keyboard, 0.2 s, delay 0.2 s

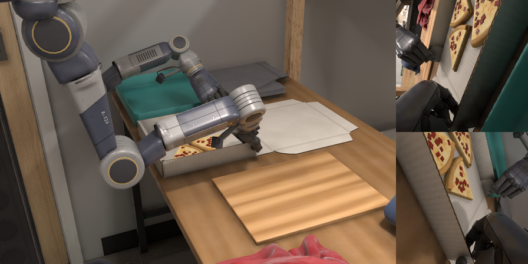R 122 594 1046, 48 85 22, -49 5 87, 0, tips 18 37 106, 18 58 108, 6 43 72, -10 40 63, -22 40 57. L 35 594 1283, 51 85 15, -20 -5 98, 0, tips 18 -37 106, 18 -58 108, 6 -44 70, -10 -41 62, -22 -40 56. Base. Camera 621, -2 46 89, 100 5 0

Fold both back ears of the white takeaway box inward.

R> d1 w1 middle 0 0 1 L> d1 w1 middle 0 0 1 ring 0 0 1 little 0 0 1
